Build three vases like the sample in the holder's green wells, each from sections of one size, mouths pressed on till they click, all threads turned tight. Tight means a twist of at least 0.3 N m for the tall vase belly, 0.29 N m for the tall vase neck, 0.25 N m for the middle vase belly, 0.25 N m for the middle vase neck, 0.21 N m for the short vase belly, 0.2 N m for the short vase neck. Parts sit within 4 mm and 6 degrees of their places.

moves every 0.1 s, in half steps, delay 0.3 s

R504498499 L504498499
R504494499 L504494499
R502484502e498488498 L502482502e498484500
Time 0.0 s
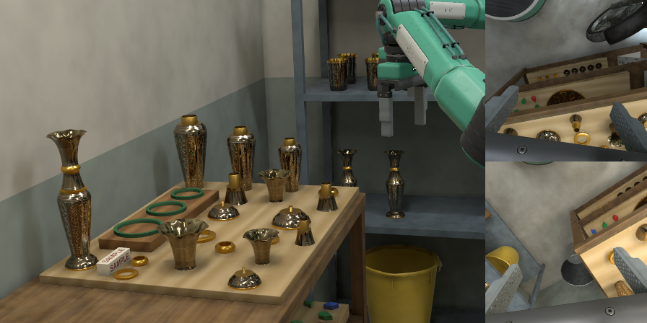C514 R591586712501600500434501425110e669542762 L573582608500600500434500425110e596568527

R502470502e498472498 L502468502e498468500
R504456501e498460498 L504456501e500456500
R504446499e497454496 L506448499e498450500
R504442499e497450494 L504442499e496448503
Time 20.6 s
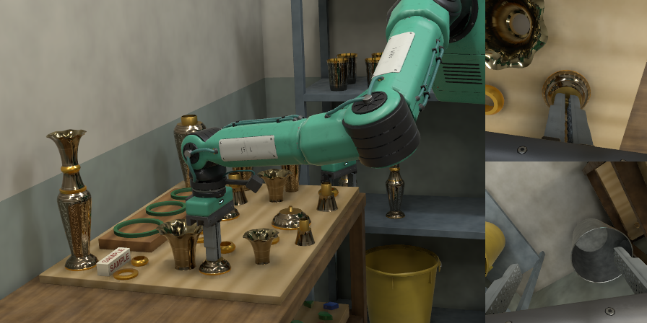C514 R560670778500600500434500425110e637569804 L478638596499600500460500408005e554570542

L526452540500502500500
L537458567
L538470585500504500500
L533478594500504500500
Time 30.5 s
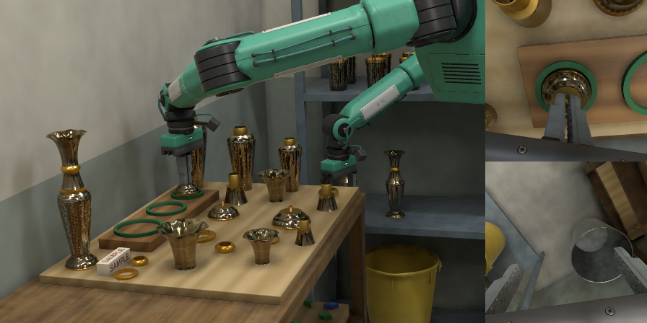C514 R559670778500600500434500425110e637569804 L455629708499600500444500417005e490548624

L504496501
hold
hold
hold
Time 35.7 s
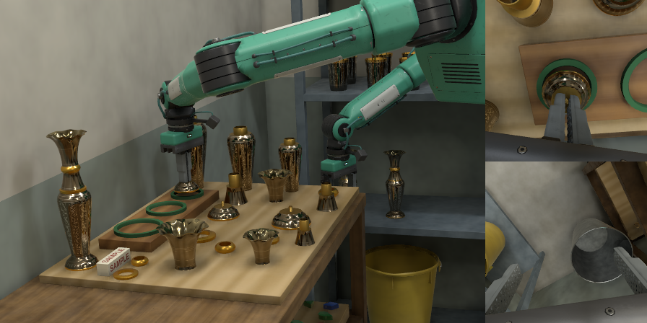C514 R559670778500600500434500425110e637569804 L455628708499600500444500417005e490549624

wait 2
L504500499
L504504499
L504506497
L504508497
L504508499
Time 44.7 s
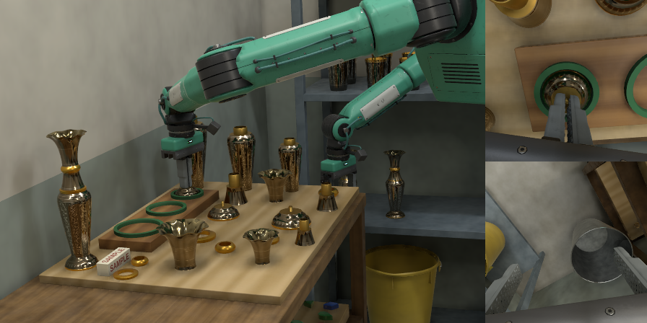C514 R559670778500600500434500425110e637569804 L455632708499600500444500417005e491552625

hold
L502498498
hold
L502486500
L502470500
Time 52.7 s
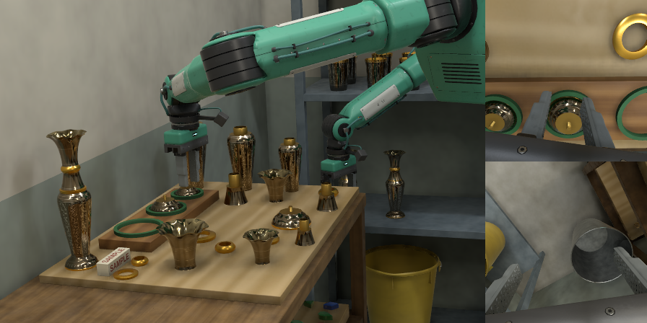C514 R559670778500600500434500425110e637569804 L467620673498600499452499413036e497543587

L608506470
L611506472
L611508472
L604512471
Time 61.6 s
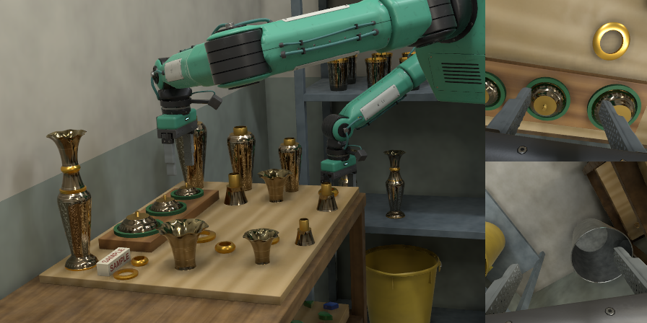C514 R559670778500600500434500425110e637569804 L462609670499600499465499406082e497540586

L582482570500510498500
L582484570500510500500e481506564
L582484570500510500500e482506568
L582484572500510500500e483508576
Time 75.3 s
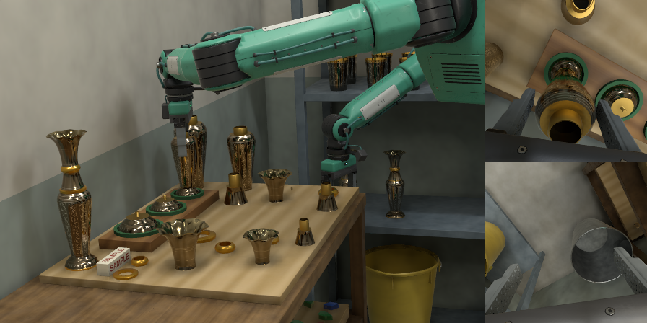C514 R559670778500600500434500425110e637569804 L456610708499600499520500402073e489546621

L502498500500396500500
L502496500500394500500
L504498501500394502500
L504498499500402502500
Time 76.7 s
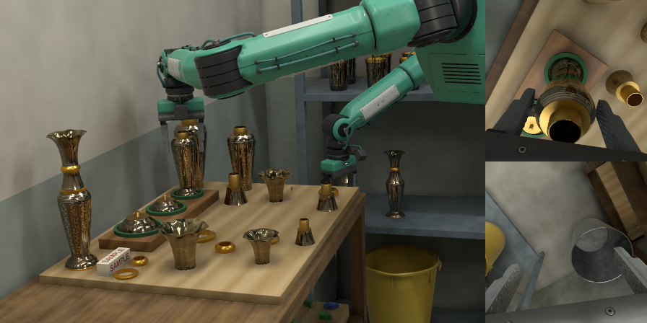C514 R559670778500600500434500425110e637569804 L456610708499600499600501508073e490550621

hold
hold
L502498500500500500460
L504498499500500500460
L504498499500500500460
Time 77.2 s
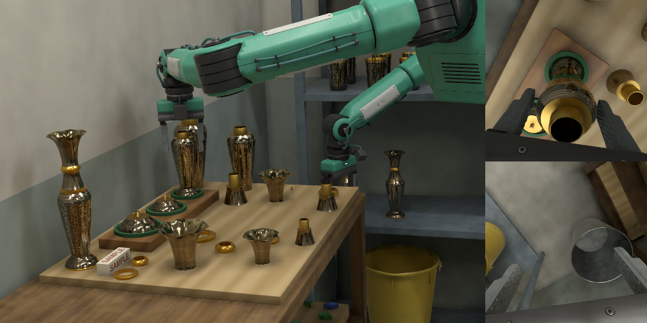C514 R559670778500600500434500425110e637569804 L456610707499600499600501508073e490549621

L504498499500500500490
L504498499500524500490
L502500500500564500490
L502502500500594500500
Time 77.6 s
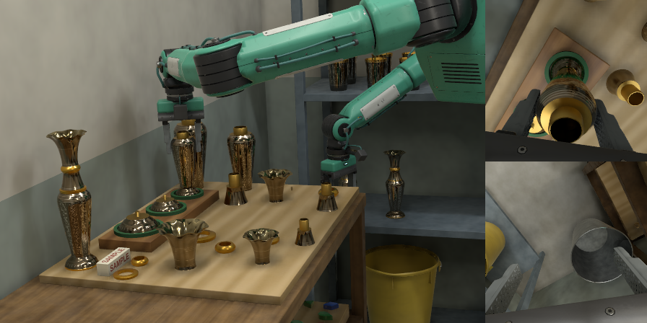C514 R559670778500600500434500425110e637569804 L456610707499600499600501508061e490549621

L504502499500604500500e497494509
L504504499498606498500
L504504499498606498500
L504504499498606498500e498494511
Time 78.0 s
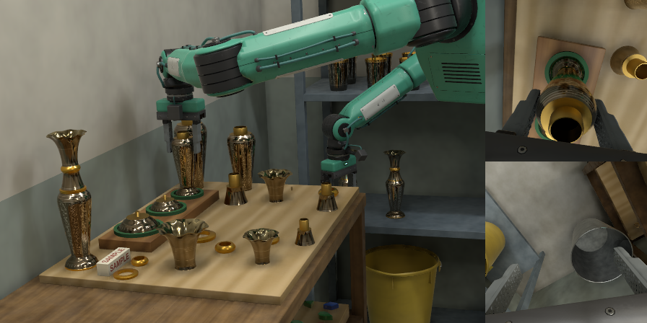C514 R560670778500600500434500425110e637569804 L456610707498600500591501459061e490548621

L506504499498604498500
L506504497498606500500
L504504497498606500500
L504504497496606501500e498496513
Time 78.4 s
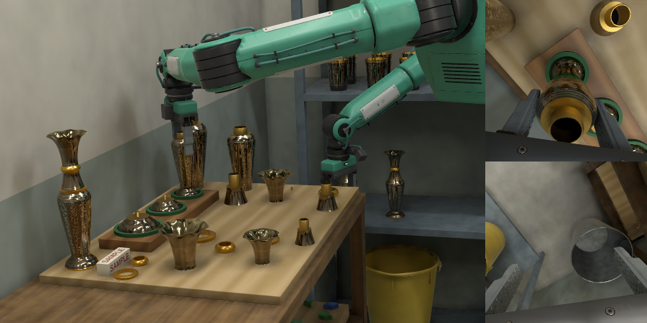C514 R559670778500600500434500425110e637569804 L456610708499600500528501404061e489546621

L504504497496606501500
L504504497496606501500
L503504495496604501500e499496508
L501504496498606500500
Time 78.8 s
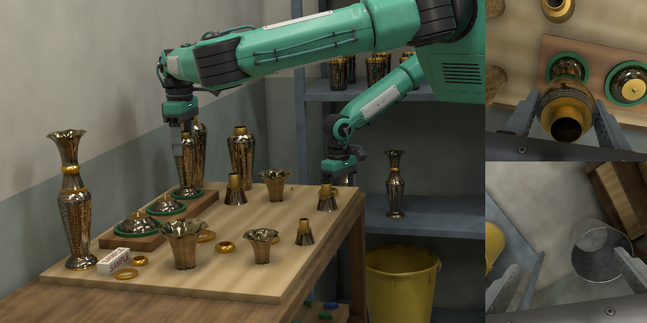C514 R560670778500600500434500425110e637569804 L456610708499600501451500413061e489545621

L501504496498606500500
L502504498498606502500e499496506
L502504498498606502500
L501504496498606502500
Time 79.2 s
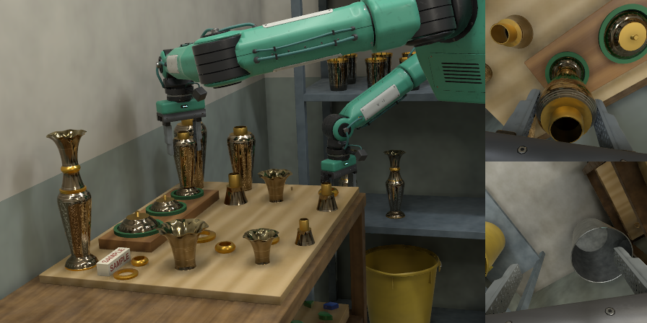C514 R560670778500600500434500425110e637569804 L456610708500600500404500472061e489544621

L501504496498606502500
L502504498498606502500e499494506
L500504498498604500500
L500504498498604500500
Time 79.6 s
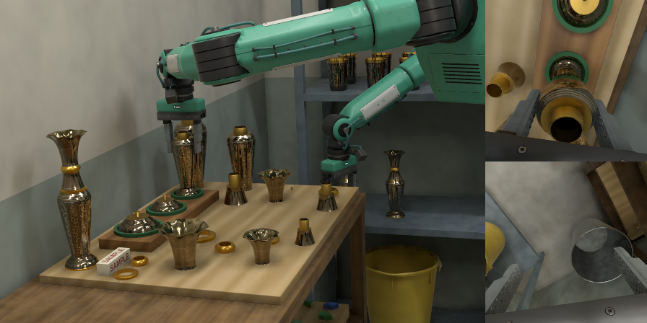C514 R560670778500600500434500425110e637569804 L456610708499600500412500548061e489544621

L502504498500604500500
L502504498500606500500e499496506
L502504498500604500500
L502504498500604500500
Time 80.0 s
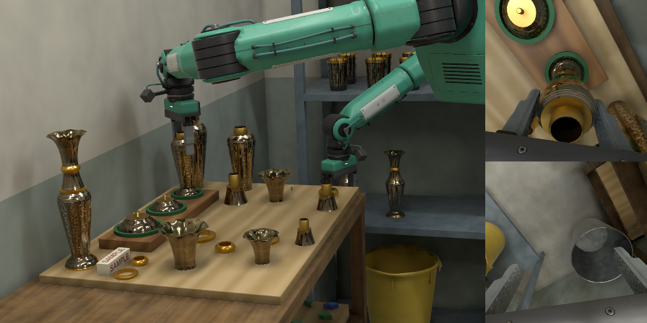C514 R560670778500600500434500425110e637569804 L456610708499600499471500596061e489543621

L502502498500606500500
L502500498500606500500e499498506
L502500498500606500500
L502498500498582500500
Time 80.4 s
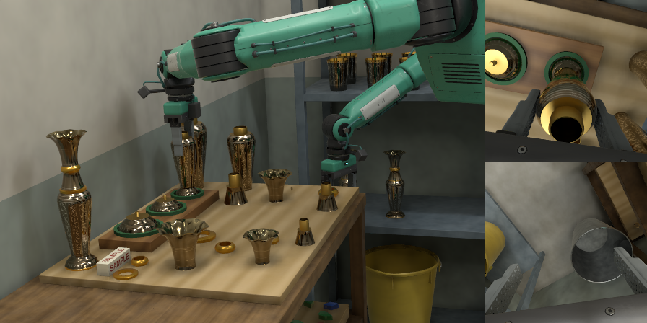C514 R560670778500600500434500425110e637569804 L456610708499600500547501588061e489542621

L504498499500540500500
hold
L504498499500502498500
hold
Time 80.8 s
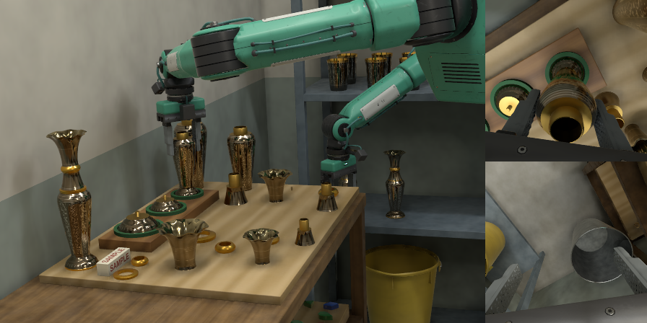C514 R559670778500600500434500425110e637569804 L456610707498600500587502550061e489541621

hold
L504498501500500500511
hold
hold
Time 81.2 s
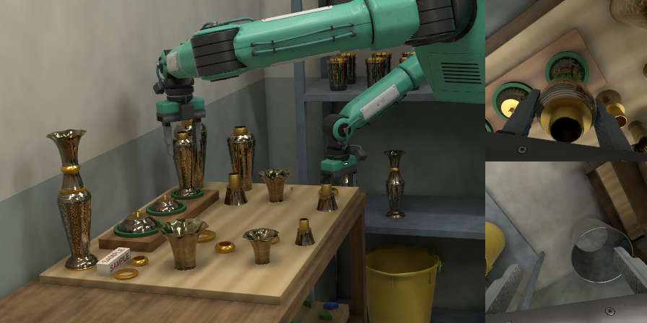C514 R559670778500600500434500425110e637569804 L456610707499600499587501549061e489541621

hold
L502498500500476500500
L502498500500434500500e499498508
L502498500500404500500
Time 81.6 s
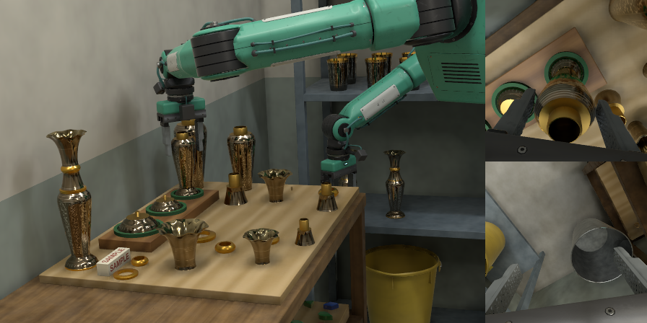C514 R559670778500600500434500425110e637569804 L456610708499600499587501549072e489541621

L502496500502396500500
L504498499502396502500
L504498497500396502500e499504508
L502498498500396500500
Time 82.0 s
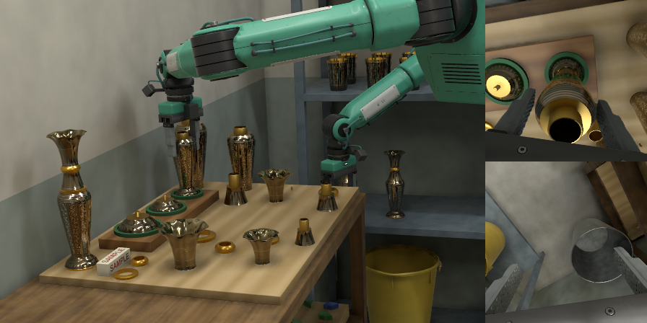C514 R559670778500600500434500425110e637569804 L456610708499600500544500590072e489542621

L502496500500396500500
L504498499500396500500e499502508
L502496502500396500500
L502496502502396500500
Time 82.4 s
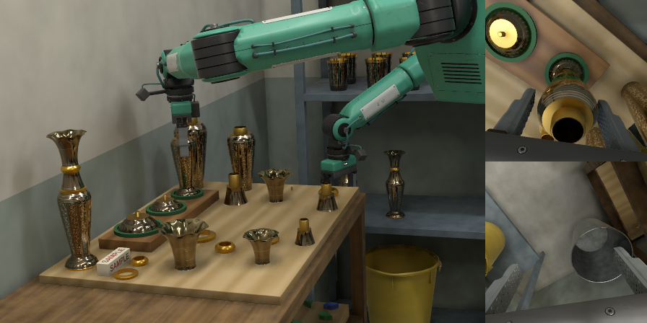C514 R559670778500600500434500425110e637569804 L456610707499600499468500595072e489543621

L504498499502394502500
L502498498500394502500e501502504
L502498500500396500500
L502498502500396500500
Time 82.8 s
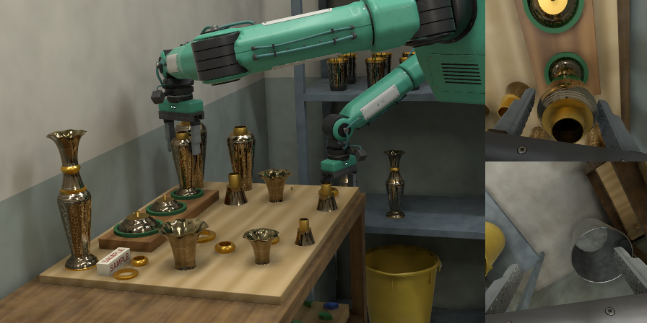C514 R559670778500600500434500425110e637569804 L456610708499600500410499545072e489543621

L504500499500396500500
L504496499500394500500e501504506
L504496499502394500500
L502496500502396500500
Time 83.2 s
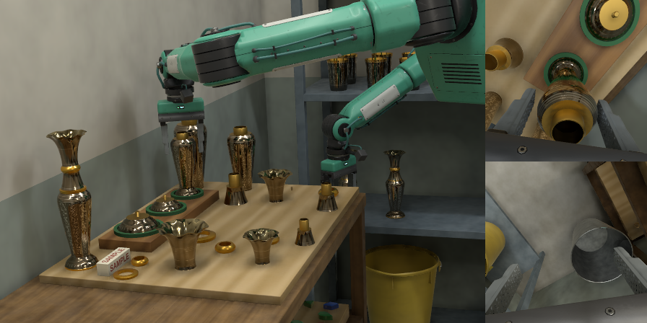C514 R559670778500600500434500425110e637569804 L456610708499600499405499469072e489545621

L502498500500394500500e500504510
L502498500500394500500
L502498500500396502500
L504498499500394502500
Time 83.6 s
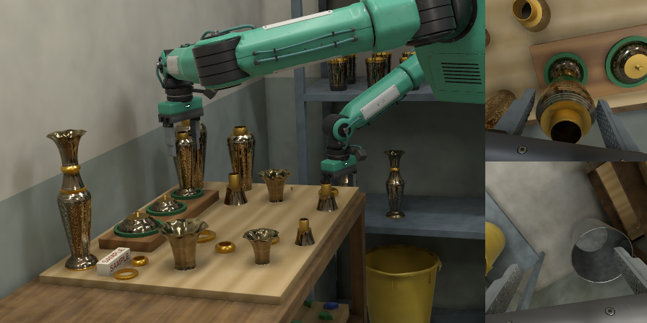C514 R559670778500600500434500425110e637569804 L456610707499600499454499411072e489545621

L504498499502396500500e501504504
L502498500502396500500
L502496500500394502500
L504496501500394502500
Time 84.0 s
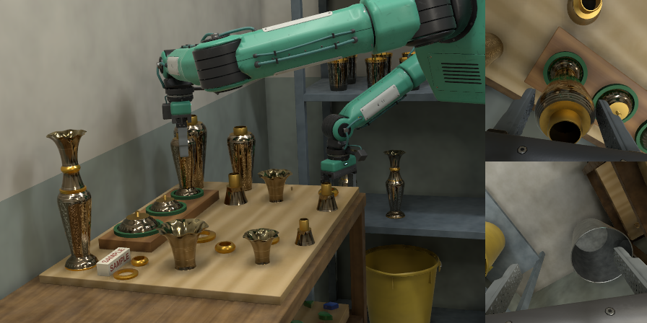C514 R559670778500600500434500425110e637569804 L456610708499600500530500405072e489546621

L504498499502396500500e501504504
L502498500502396500500
L502496500500394500500
L504498499500418500500
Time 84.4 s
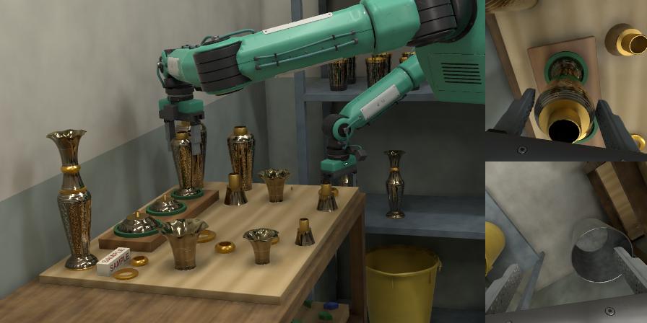C514 R559670778500600500434500425110e637569804 L456610708499600500588501453072e490548621

L502498500500460502500
L502498500500490502500
hold
hold
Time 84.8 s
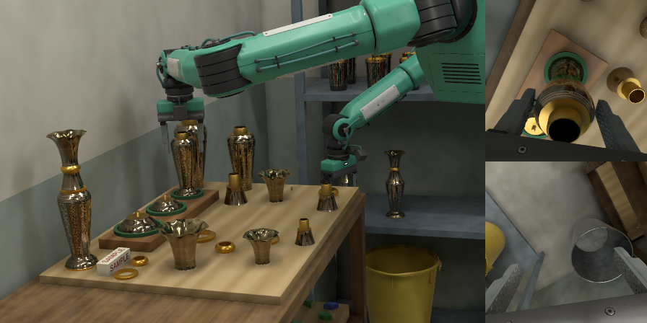C514 R559670778500600500434500425110e637569804 L456610708499600500600501507072e490549621

L502498500500500500460
L502498500500500500460
L504498499500500500460
L504498499500500500490
L504498499500524500490
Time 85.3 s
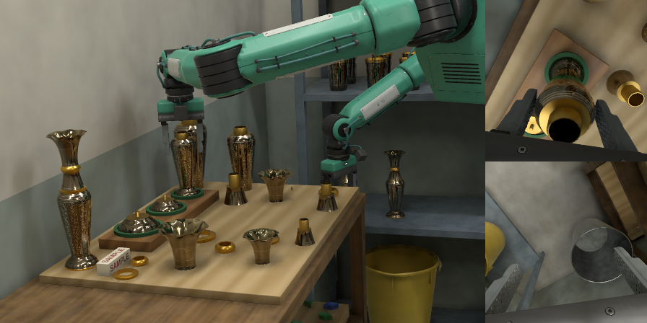C514 R559670778500600500434500425110e637569804 L456610708499600500600501508062e490549621

L504500499500566500490e497494509
L502502500498594500500
L502504500498602500500
L504504497498604498500
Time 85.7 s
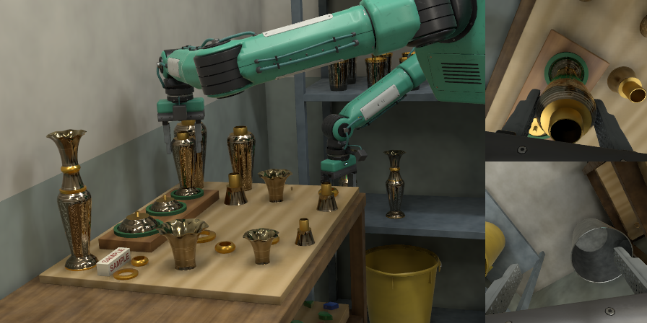C514 R559670778500600500434500425110e637569804 L456610708499600500599501486061e490548621

L504504497498606498500e499494506
L504504497498606500500
L504504497498608500500
L504504497498606498500e499498508
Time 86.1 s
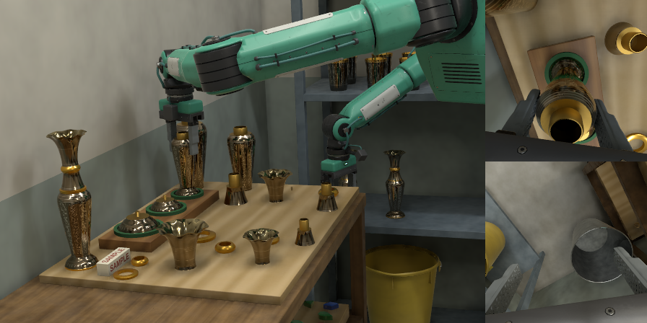C514 R559670778500600500434500425110e637569804 L456610708499600500562501422061e490547621

L504504497498604498500
L504504497496606501500
L504504497496606501500e498496513
L504504497496606501500
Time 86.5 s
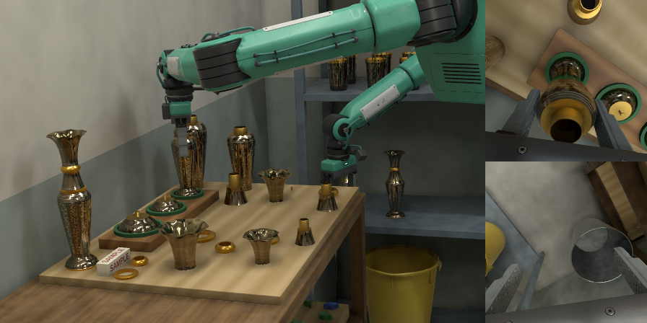C514 R559670778500600500434500425110e637569804 L456610708499600501498501400061e489546621

L502504498498604500500
L501504496498606500500e499494506
L501504496498606500500
L504504497498606502500
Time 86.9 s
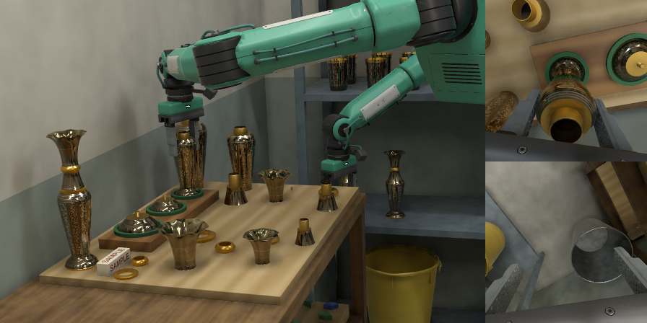C514 R560670778500600500434500425110e637569804 L456610708499600500422500438061e489545621

L502504498498604502500
L502504498498606500500e499498508
L502504498498606500500
L502504498498606500500
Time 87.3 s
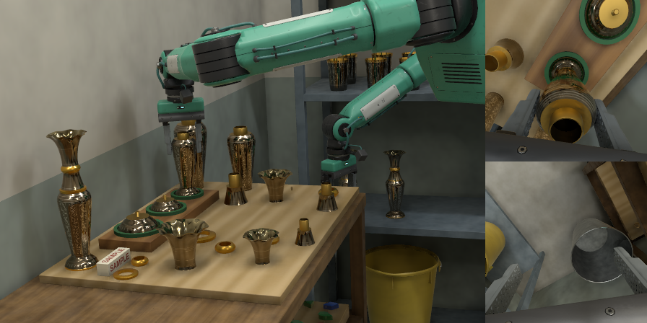C514 R560670778500600500434500425110e637569804 L456610708499600500401499510061e489544621

L502504498498606500500e499496508
L502504498498606500500
L504504497500606502500
L504504497500604500500e499498506
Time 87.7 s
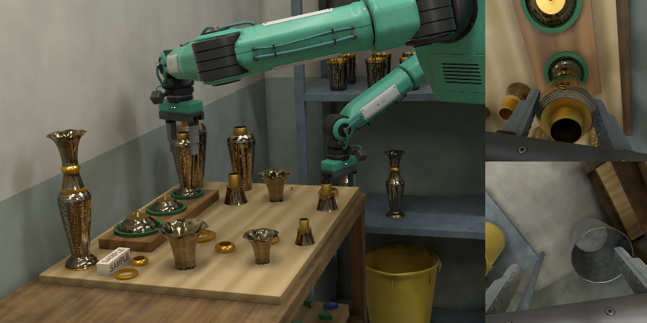C514 R560670778500600500434500425110e637569804 L456610708500600500437500578061e489543621

L502504498498606500500
L502504498498606500500
L502502498498604500500
L504500497498606500500e499494506
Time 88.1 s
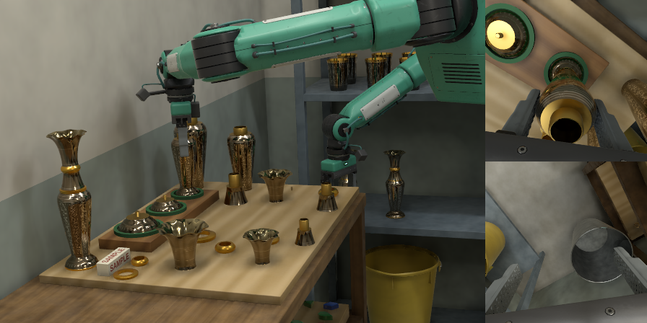C514 R560670778500600500434500425110e637569804 L456610708499600500510500599061e489542621

L504500497498606500500
L502498498500582500500
L502498498500542500500
hold
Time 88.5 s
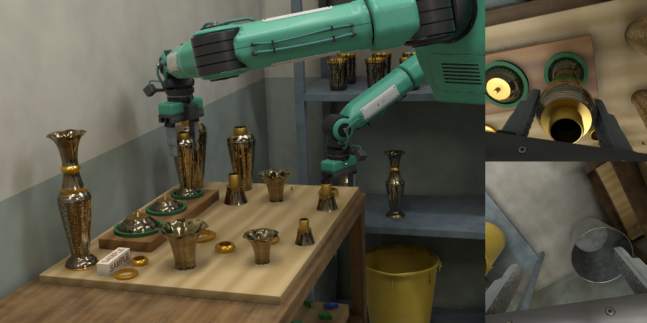C514 R559670778500600500434500425110e637570804 L456610708499600500577501564061e489541621

hold
L502498500498500500511
hold
L502498500
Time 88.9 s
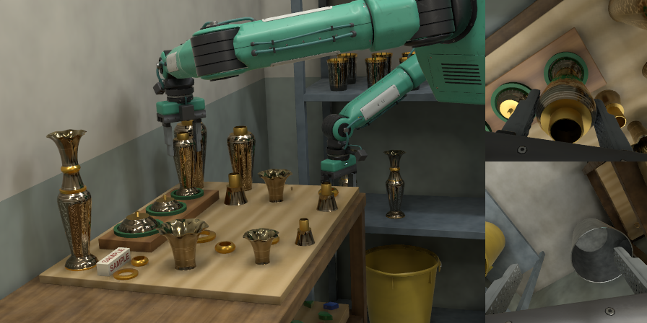C514 R559670778500600500434500425110e637570804 L456610708499600500587501549061e489541621

hold
L504498499500492500500
L504498499500454500500
L502498500502416502500e501504504
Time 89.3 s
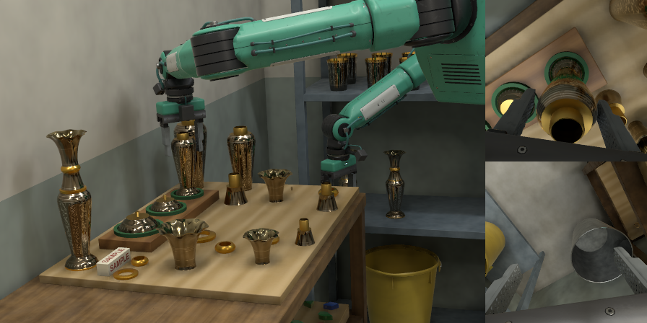C514 R559670778500600500434500425110e637570804 L456610708499600499587501549072e489541622

L502498500502396502500
L504496499500392500500e499502508
L504498499500394500500
L502496500500394500500
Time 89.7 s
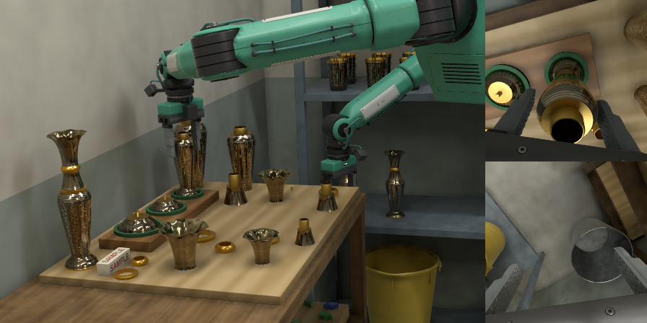C514 R559670778500600500434500425110e637569804 L456610708499600500552501586072e489541621

L502498500500392500500e501504506
L502498500500392502500
L502496500500394502500
L504498499500394500500e501504506
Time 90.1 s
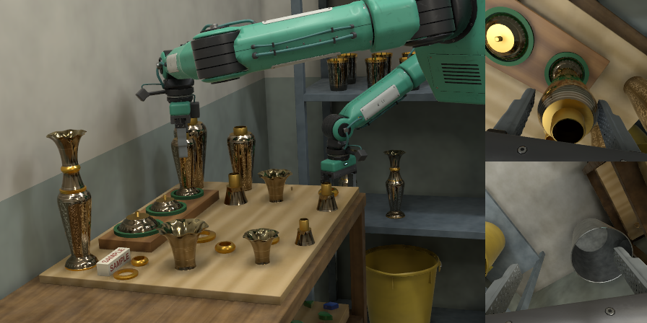C514 R559670778500600500434500425110e637569804 L456610707499600500475500597072e489542621

L502498500502392500500
L502498502502392500500
L504498499500394500500
L504498499500394500500e499502508
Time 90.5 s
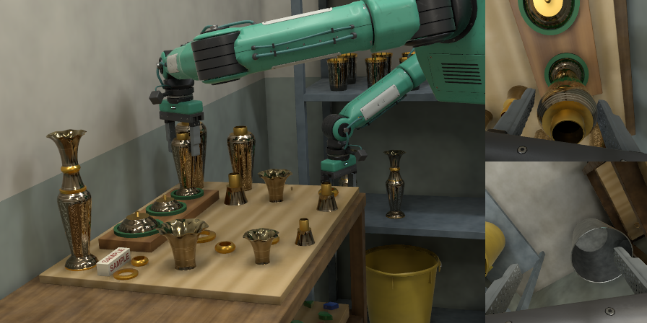C514 R559670778500600500434500425110e637569804 L456610708499600500413499549072e489543621

L502496500500392500500
L502496500500392502500
L504498499500392500500
L504498499502394500500e501502504
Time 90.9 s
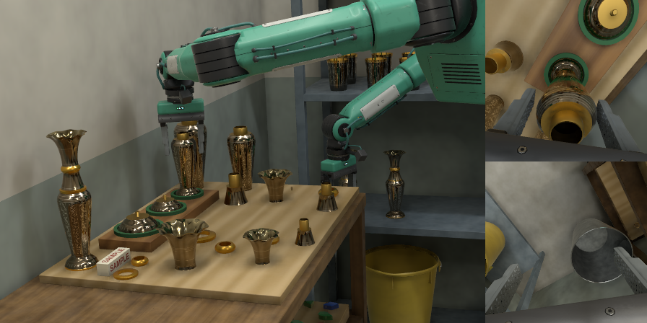C514 R559670778500600500434500425110e637570804 L456610708499600500404499473072e489544621

L502498500502392500500
L502496500500392500500
L504498499500394500500
L502498502500392502500e501504506
